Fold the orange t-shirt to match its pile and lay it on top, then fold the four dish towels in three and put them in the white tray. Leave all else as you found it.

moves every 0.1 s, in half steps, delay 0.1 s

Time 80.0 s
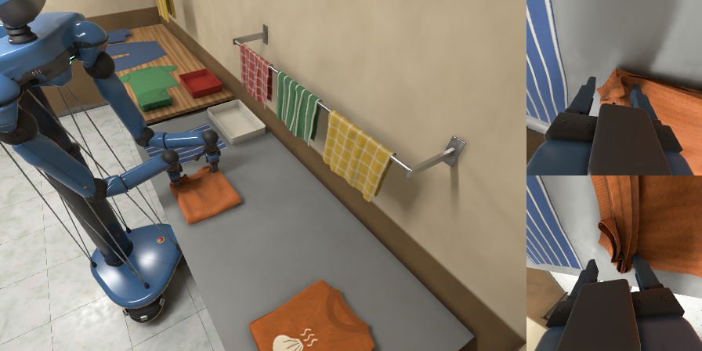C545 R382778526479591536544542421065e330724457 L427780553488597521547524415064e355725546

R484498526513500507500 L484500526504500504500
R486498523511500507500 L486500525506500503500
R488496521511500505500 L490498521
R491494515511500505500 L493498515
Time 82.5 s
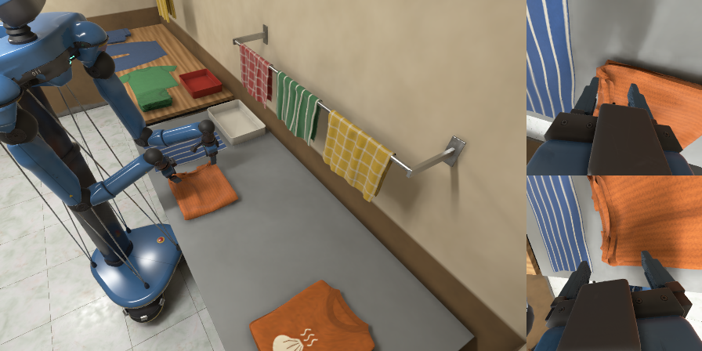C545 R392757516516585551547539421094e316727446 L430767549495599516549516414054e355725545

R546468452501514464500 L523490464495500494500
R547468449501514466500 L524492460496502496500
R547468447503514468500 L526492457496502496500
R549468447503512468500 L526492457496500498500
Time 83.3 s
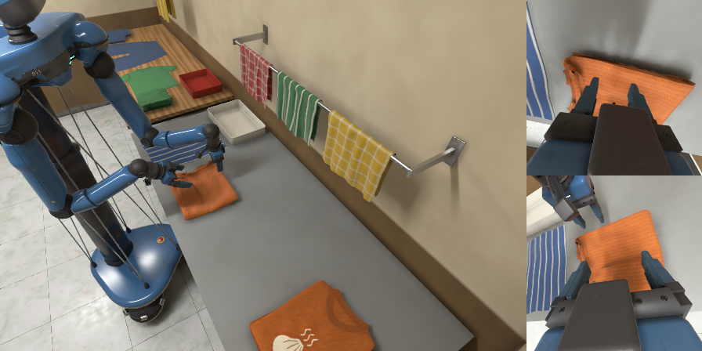C545 R414743493564562545545518412094e303727440 L441763530499600510549509413054e366721540

R549468449503510470500 L530494451494500499500
R547470449503510470500 L530494451494500501500
R547470449503512470500 L530496453496500500500
R545472450503512472500 L530496451496500498500
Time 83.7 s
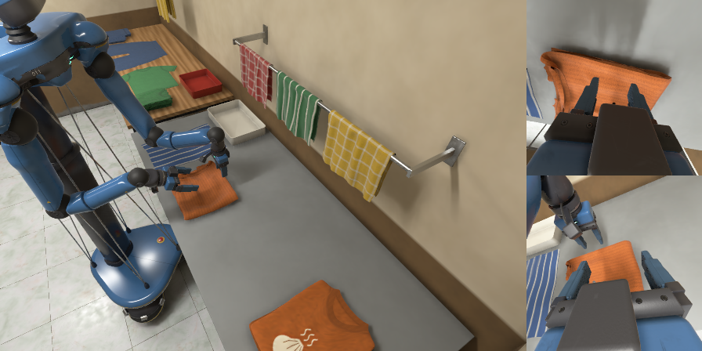C545 R424736481580544541541510409094e301727440 L448762519499600506549506413054e373718536

R544474452504510474500 L528496451496500498500
R542474456504510474500 L528496453496500500500
R540476458504508474500 L528496457496500500500
R538476460504508476500 L526496457496500498500
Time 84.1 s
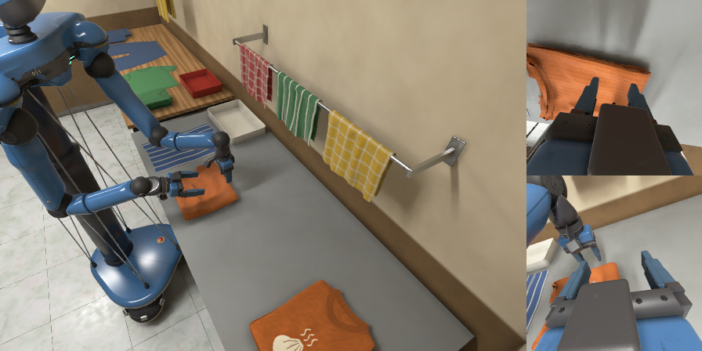C545 R434730470590525536536505407094e303727441 L454762509500600504549503413054e380713531

R535478463502508478500 L522498460496500498500
R531482465502508480500 L521500464496500500500
R527484469502508482500 L519498468496500500500
R522486474503506486500 L517498472
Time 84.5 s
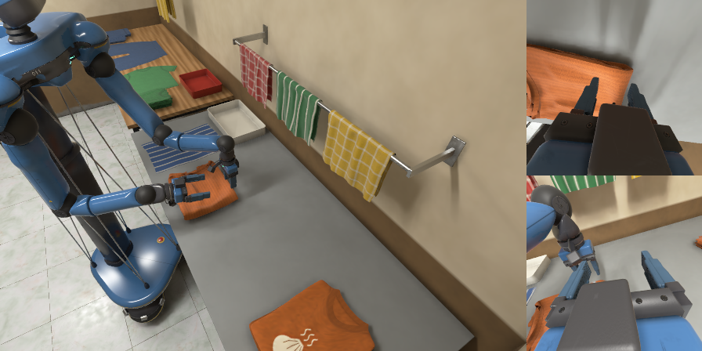C545 R442725462595509531531501405094e307728442 L459762500499600501549501413054e386709527

R513494485 L510500483
R504498496500500498500
hold
hold
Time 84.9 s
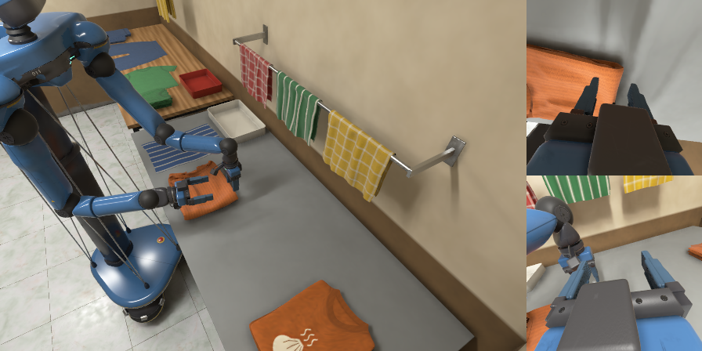C545 R444724459596504529529500404094e308728442 L461762497500600500549500413054e387707526

R494506505497500506461
R491514507493498513500
R487520507494498517500
R484522505492498521500
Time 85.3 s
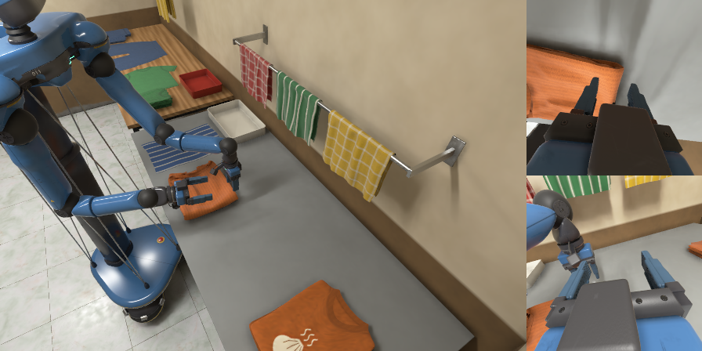C545 R443726460595511530530499405094e307728442 L461762497500600500549500413054e387708526

R483524508490498523500
R481526508490498523500
R479528508488496525500
R479530508488496527500
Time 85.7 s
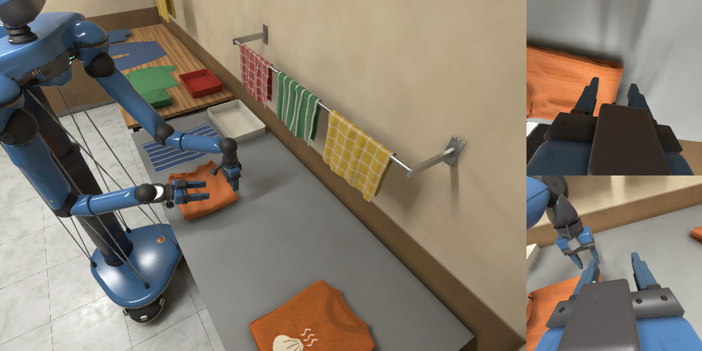C545 R439732462591529530532497405055e307728442 L461762497500600500549500413054e387708526

R479530508489496529500
R477532508487496531500
R475532510487496531500
R473532511487496531500
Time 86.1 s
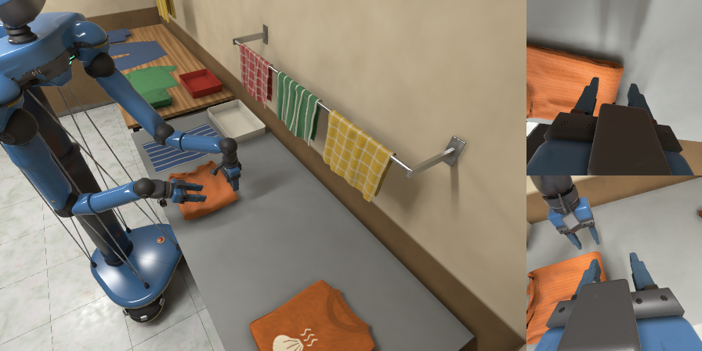C545 R434739464581552528535496407055e309728442 L461762497500600500549500413054e387708526

R473532509485496532500
R473532509485496532500
R473532509487496533500
R471532509487496533500
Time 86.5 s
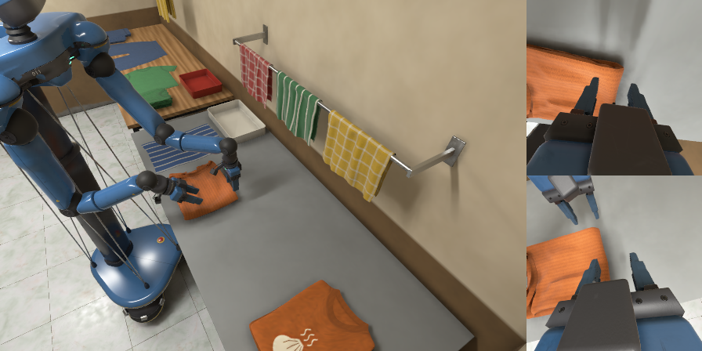C545 R428746466565572524539495408055e315727443 L461762497500600500549500413054e387708526

R471532509487496531500
R471532509487496531500
R472528507487496531500
R472528507487496531500
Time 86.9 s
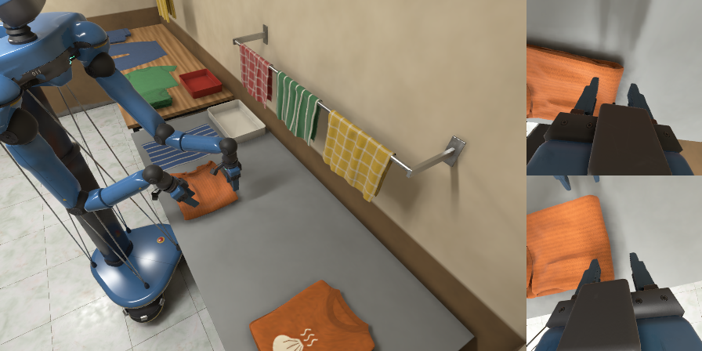C545 R421754467544588517543496410055e321727444 L461762497500600500549500413054e387708526

R472526507487496529500
R472524507488496527500
R474522506488496527500
R476520504488498525500
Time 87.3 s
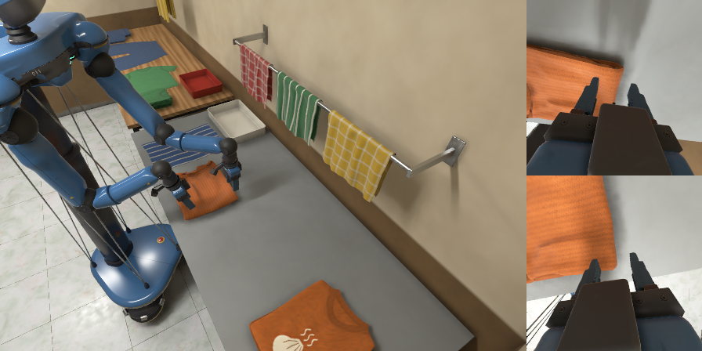C545 R415760469523597509546497411055e328726446 L461762497500600500549500413054e387708526

R478520506490498523500
R480518504492498521500
R482514504492498519500
R486512503493498515500
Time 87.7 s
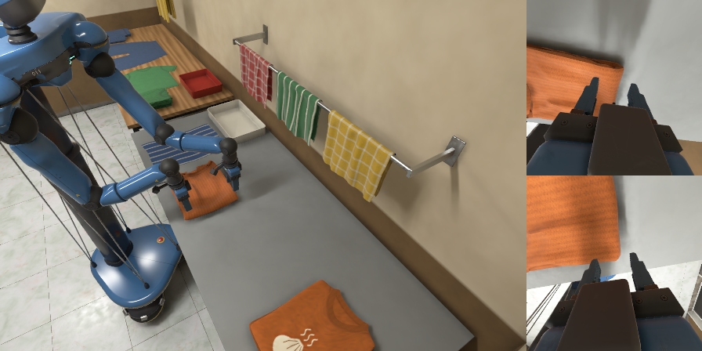C545 R411764470506600502548499412055e333724448 L461762497500600500549500413054e387708526

R492506503497498508500
hold
R498500500
hold
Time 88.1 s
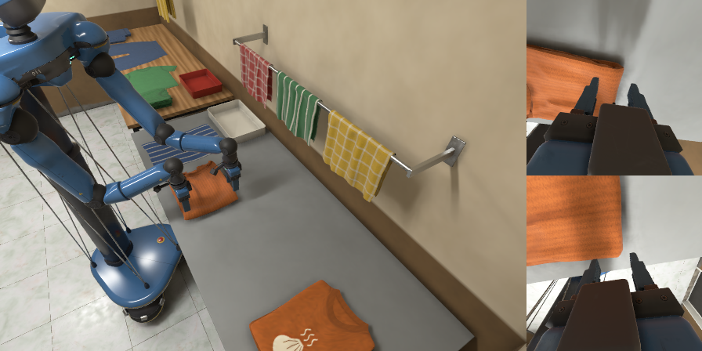C545 R409765470500600500549500413055e334724449 L461762497500600500549500413054e387708526

hold
hold
R500510500 L500512500
R500522500 L498524500
